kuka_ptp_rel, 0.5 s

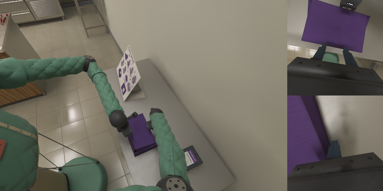R joints 86 18 -124 87 88 -55 -19, 774 -12 858, 0 0 -100, 100 -1 0, 0. L joints 57 32 -84 121 47 -93 85, 598 0 971, 22 0 -98, -1 -100 0, 55. Torso joints 869. Base. Camera 529 -333 1814, 25 53 -81, 91 -41 2

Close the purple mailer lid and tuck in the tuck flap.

R: PTP_REL {A1 4.84, A2 8.54, A3 -0.77, A4 11.07, A5 -16.07, A6 1.19, A7 9.92}
R: GRIP(28.0)
L: PTP_REL {A1 -0.68, A2 -1.75, A3 1.17, A4 -10.47, A5 11.10, A6 2.58, A7 -7.46}
